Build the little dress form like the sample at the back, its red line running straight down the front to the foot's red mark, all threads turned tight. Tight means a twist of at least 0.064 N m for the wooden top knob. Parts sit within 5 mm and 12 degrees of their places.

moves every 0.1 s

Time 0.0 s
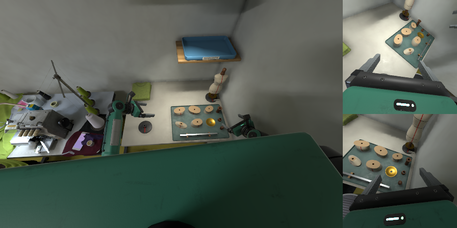C560 R597672338486563576586469541110e584642207 L464667356569564534555484418110e425652247

R498500501 L499501501
L499501501 B501506500
B504518498
R497500501 B508533494
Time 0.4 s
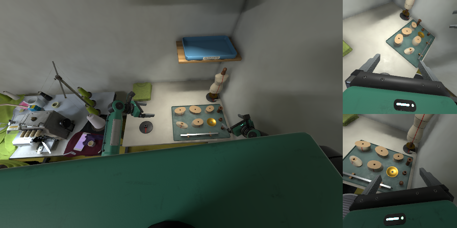C560 R595673338485563576586470541110e582642207 L462666356568565534555485418110e423653247

B512545491
B514550489
B513548490
B510540492
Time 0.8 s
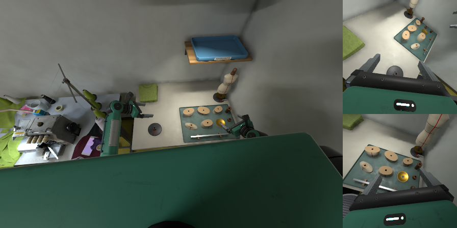C560 R596671336486563576586469541110e586642204 L462667354569564534555484418110e427653244

B507529495
B503513497
hold
hold
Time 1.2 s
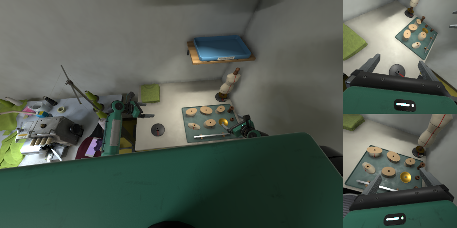C560 R596672336486563576586470541110e582642204 L462667354569565534555484418110e423653244

hold
hold
hold
hold
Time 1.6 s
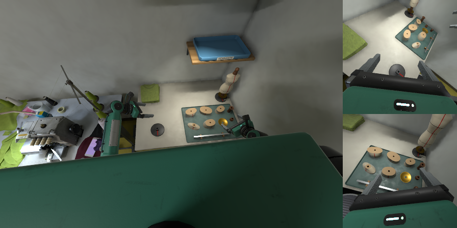C560 R596672336486563576586469541110e581642204 L462667354569564534555484418110e423653244

hold
hold
hold
hold
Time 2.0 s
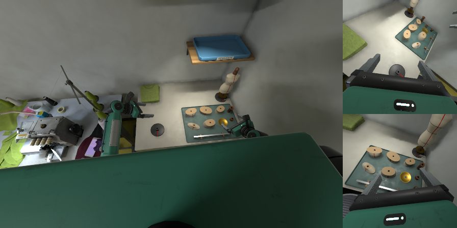C560 R596672336486563576586470541110e581642204 L462667354569564534555485418110e422653244

R496503499499499500500
R492514500496494499500e509502510
R486528500491487498500e511506519
R479541499487479499500e514508528
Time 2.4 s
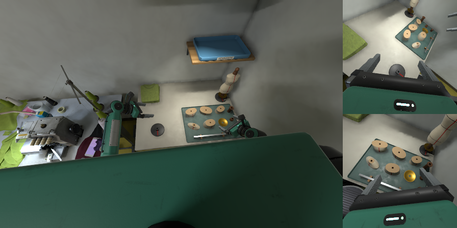C560 R593679336479569570581472552110e582643208 L462667355569564534555484418110e423653244

R473547497485471500500e515509536
R469546493485465501500e516509542
R468540489487462503500e516508545
R471530486490460506500e515506546
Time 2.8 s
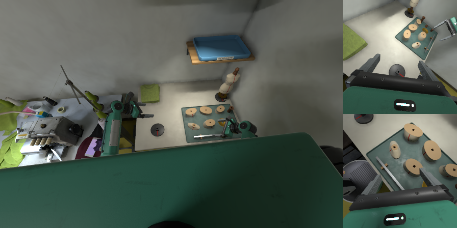C560 R578701333447580529538491592110e587648224 L462667354569564534555484418110e422653244

R477519485492463509500e514504544
R484510485495468510500e513501539
R490503488497474509500e511500532
R494500492498484507500e507499523
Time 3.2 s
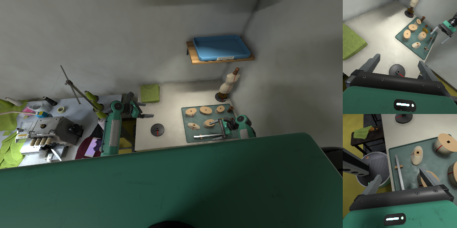C560 R572704327431572496494500600110e590649239 L462667354569564534555484418110e422653244

R496500495499492503500
hold
R499500499500500500500
hold
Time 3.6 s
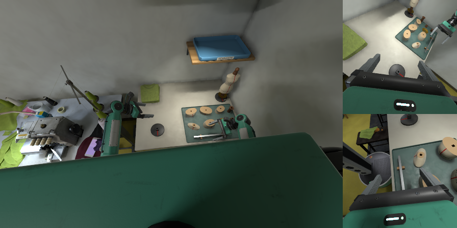C560 R572704327430571493490500600110e591649241 L462667354569564534555484418110e422653244

hold
hold
hold
R498500498
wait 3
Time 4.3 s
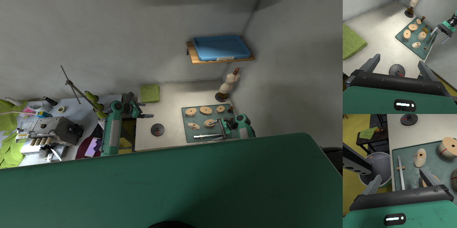C560 R572704327430571493490500600110e591649241 L462667354569564534555484418110e422653244

R497507498500500500460
R495514498500500500460
R493521498500500500460
R492526497501500500460
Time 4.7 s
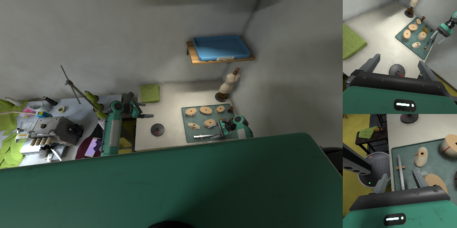C560 R570710326429570493490501600062e589649242 L462667354569564534555484418110e422653244

R491528497501501500476
R490527497
R490524497
R490521498500500499500
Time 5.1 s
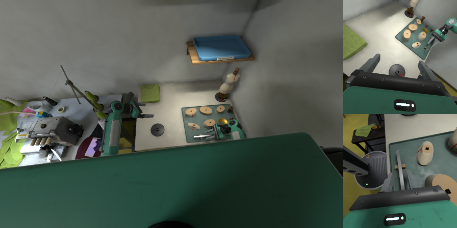C560 R566722325429570494491500600038e586650244 L462667354569564534555484418110e423653244

R491516499
R494511499
R497506499
R498502499
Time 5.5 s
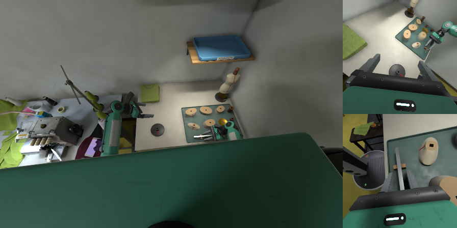C560 R564727325429571494491500600038e584651245 L462667354569564534555484418110e423653244

hold
hold
R499500498500500500462
hold
hold
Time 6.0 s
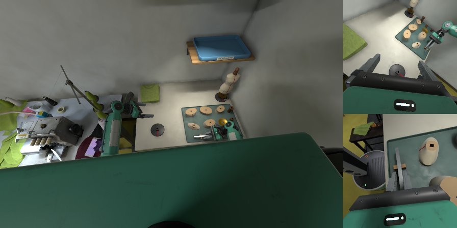C560 R564727325429570494491500600010e584651245 L462667354569564534555484418110e423653244

hold
R500499499 L499501498
R500493499 L499502491
R499484499 L499503483501500501500
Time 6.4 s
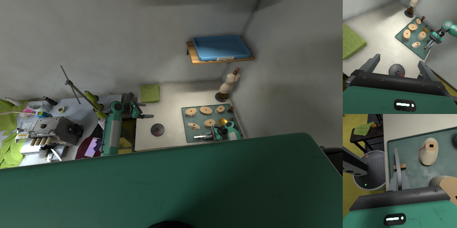C560 R564726325429570494491500600010e584651244 L462667353569564534555484418110e423653242

R496473499502498500500 L499505472502500502500
R493465499505495500500 L500507462502500502500
R487467500510490501500 L499508455502500503500
R481472502515484501500 L498510451502501503500
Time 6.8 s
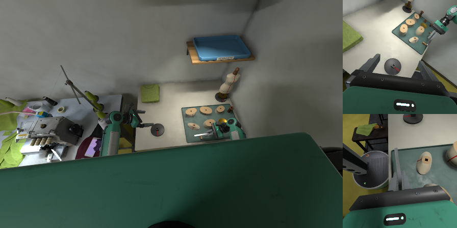C560 R561712326429571494483491598010e585650240 L462669338566566536556489418110e422653226

R477481503518482501500 L496510450502501503500
R475487503518482502500 L494510449502500503500
R475492503518482502500 L491510450503500504500
R475494503518482501500 L489510451503501504500
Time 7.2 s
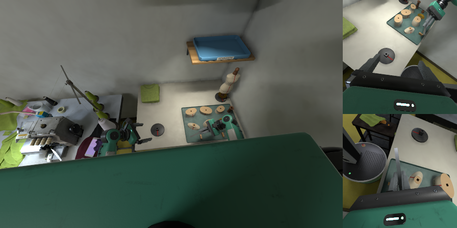C560 R550706328429571493457465584010e586650240 L460674316562568538556496417110e421649202

R475495503518482501500 L486509451503501504500
R474496504518483502500 L483509452503500504500
R474495504518483502500 L478509455503500505500
R474495503519482501500 L474508456503501506500
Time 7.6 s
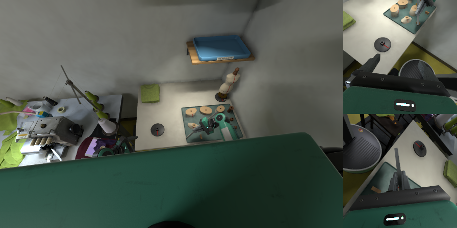C560 R539703330429570494439444556010e585651243 L452677295557571541556504417110e418638179

R474495503518482501500 L468507460504501506500
R474495503518482502500 L463506465504500505500
R474495503518482502500 L462505473503500505500
R474495504519482502500 L465504481503501505500
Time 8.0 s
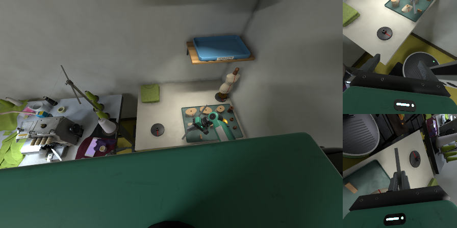C560 R528701331429571493430432520010e584651246 L438679280551573545554513417110e410624164

R474495504518482501500 L474503489502500503500
R474496504518482501500 L483502494501500502500
R474495504518482502500 L491501497
R475495503518482502500
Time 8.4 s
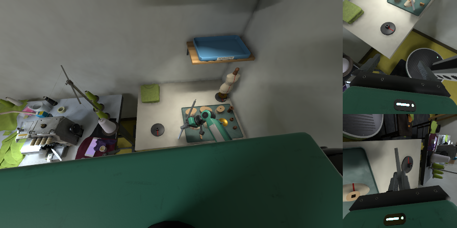C560 R518699333430571493431430484010e584651251 L430679277549574546553517417110e407620161

R475495503518482502500e497500509
R474496503518483502500
R473495503518483501500 L498502498
R473495503519482501500
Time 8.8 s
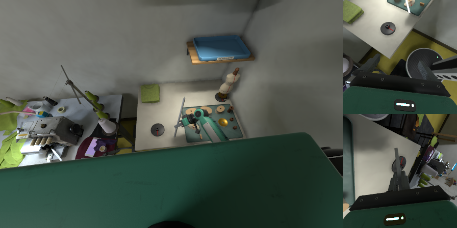C560 R505697335430571493444439444010e581651256 L430679277549574546553517417110e407620160

R474495503519482502500
R474495503518482502500
R474496503518482501500
R474497503518482501500
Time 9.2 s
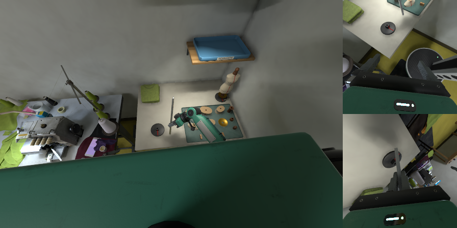C560 R494695337430571493466458416010e578651262 L430679277549574546553517417110e407620160

R474499504518482502500 L499501499
R474501504518482502500
R473502504518482502500
R472503503517483501500
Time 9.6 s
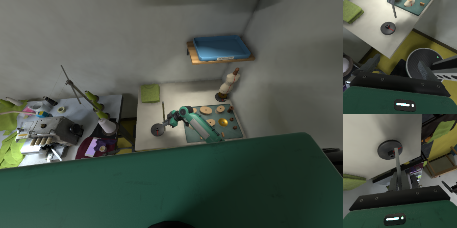C560 R482695339429571493493484402010e575650270 L430679277549574546553517417110e407620160

R470506503514486501500
R469508504510490501500
R476507503506495501500
R485505502
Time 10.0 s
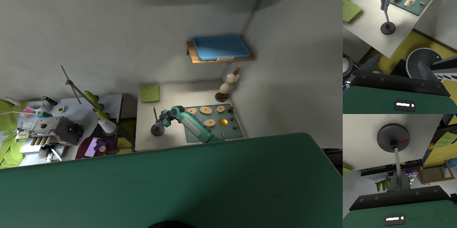C560 R470698340430571493509500400010e567650275 L430679277549574546553517417110e407620160

R492502500500500500500
hold
R499501499
hold
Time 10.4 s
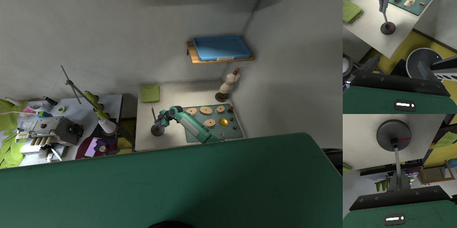C560 R468698341429571493509500400010e566650276 L430679277549574546553517417110e407620160

hold
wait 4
L498503497
hold
hold
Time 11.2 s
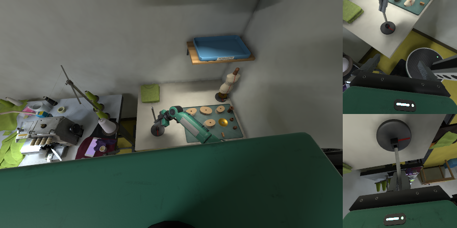C560 R468698341429571493509500400010e566650276 L430680277549574546553517417110e407619160

hold
R498503500
R497505500500501499500
R497505500
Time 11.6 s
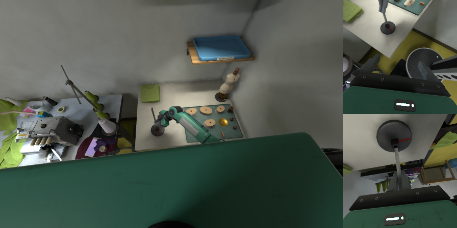C560 R467699341430571494509500400010e565650276 L430680277549574546553517417110e407619160

R498504500
R498503500
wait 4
R499501499
hold
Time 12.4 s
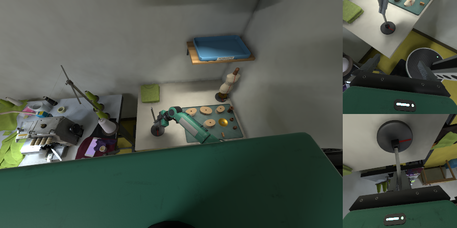C560 R467701342430571494509500400010e564649277 L430680277549574546553517417110e407619160

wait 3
R500502498500501499500
R500503498
R499505499
R499506499
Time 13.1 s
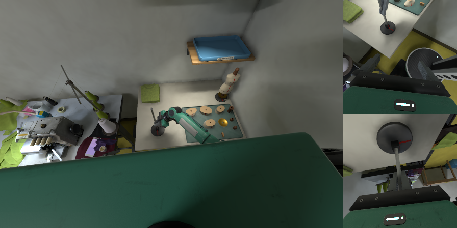C560 R467702341430572494508499400010e564650276 L430680277549574546553517417110e407619160

R499506499
R500506499
R500506499
R499506499
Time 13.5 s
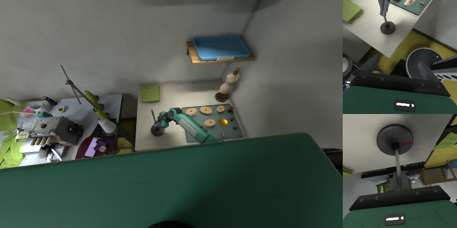C560 R467704341430571494508500400010e564650276 L430680277549574546553517417110e407619160

R499506499
R499505499
R500505499
R500504499
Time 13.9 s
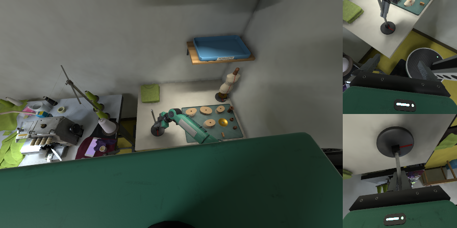C560 R467706341430572494508500400010e563650276 L430680277549574546553517417110e407619160

R499504499
hold
hold
R499501499500500500540
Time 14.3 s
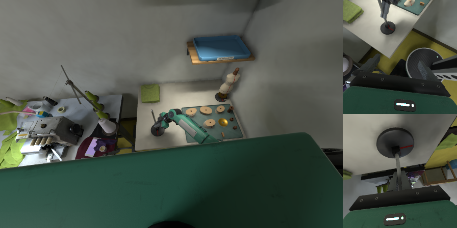C560 R467707341430572494508500400010e563650276 L430680277549574546553517417110e407619160

R499500499500500500540
R499500499500500500540
R501499499500500500540
R507498500500500500540e508501495
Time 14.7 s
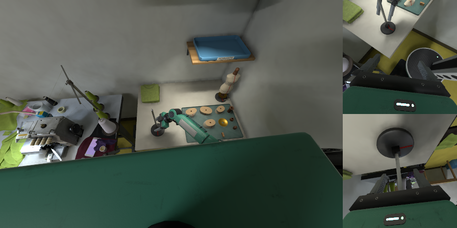C560 R468706341430571494508499400088e563650276 L430680277549574546553517417110e407619160

R514497500500500500521
R524494501
R534490502
R544491503500502500500
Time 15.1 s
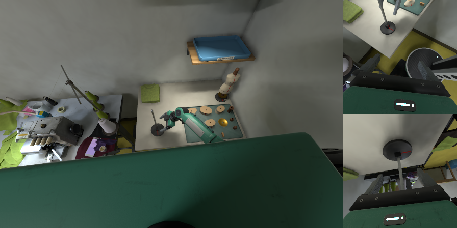C560 R478704342430572494508499400098e571650274 L430680277549574546553517417110e407619160

R551492503500506500500
R556495505500511500500
R558498505500515499500
R559500506500517499500e536495469
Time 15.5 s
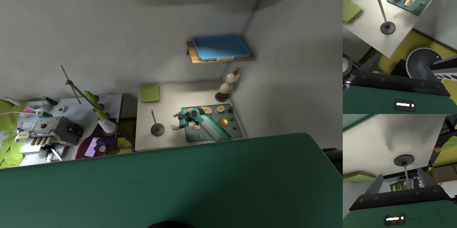C560 R506701345431572507489499401098e588648265 L430680277549574546553517417110e407619160

R559501507500518500500
R559501506500518500500
R560500506500519499500
R560500506499519499500
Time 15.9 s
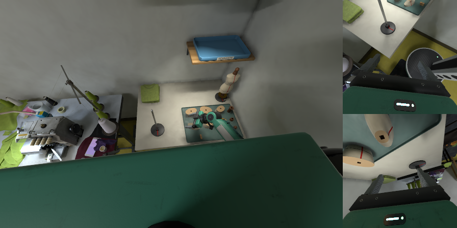C560 R533701349436573526461499408098e600645252 L429680277549574546553517417110e406619160

R560501506499518499500e521490475
R560501506500518499500e517491476
R560500506500518499500
R560500506500518500500
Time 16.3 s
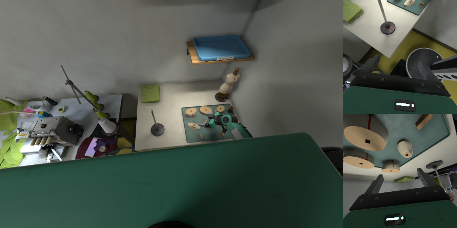C560 R561701352447573542437499422098e608641242 L429680277549574546553517417110e406619160

R560501506500519500500
R561501506500519499500e509493486
R561501505500518499500e507494489
R557506504500517499500e505496494
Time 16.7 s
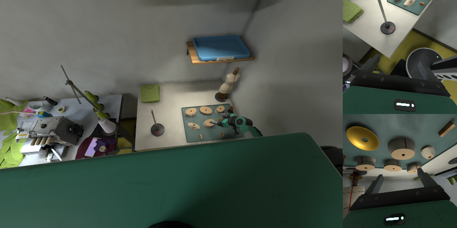C560 R588701355461574555418499443098e612638236 L429680277549574546553517417110e406619160

R553513505500516499500
R542525503500512499500
R529534502500508499500
R517536502
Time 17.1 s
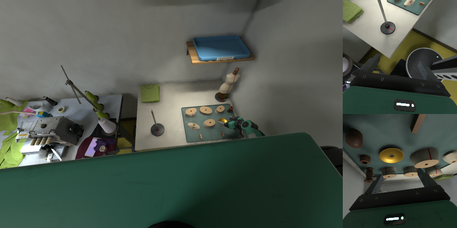C560 R605711356470574560410500456098e611638237 L429680277549574546553517417110e406619160

R510534501
R506526500
R503516499500501500500
R501507499
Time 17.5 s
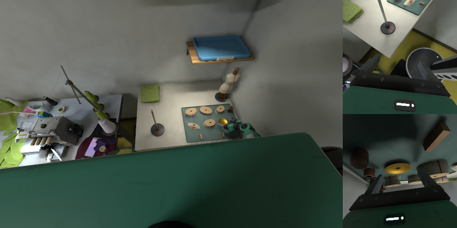C560 R609723357471574561410500457098e609640241 L429680277549574546553517417110e406619160

hold
hold
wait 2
R499499500
hold
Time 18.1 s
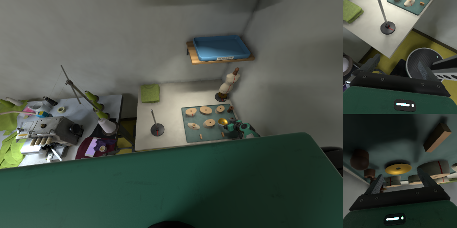C560 R609723357471574561410500457098e609641242 L429680277549574546553517417110e406619160

hold
hold
R497503503
R496506507
R496507508
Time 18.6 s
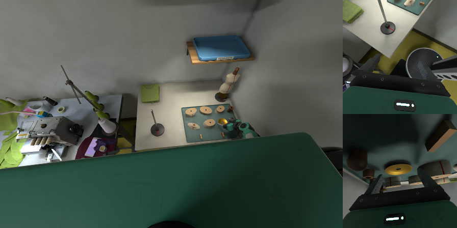C560 R608724359471574561410500457098e608641244 L429680277549574546553517417110e406619161

R497507506
R497505502
hold
hold
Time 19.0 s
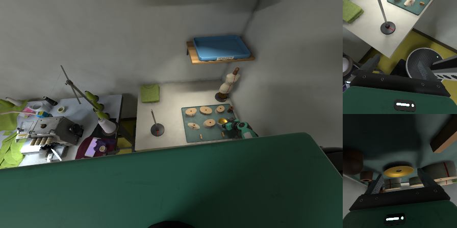C560 R608727360471574561410500457098e606642246 L429680277549574546553517417110e406619160

hold
hold
R499500499500500500460
R499500499500500500460
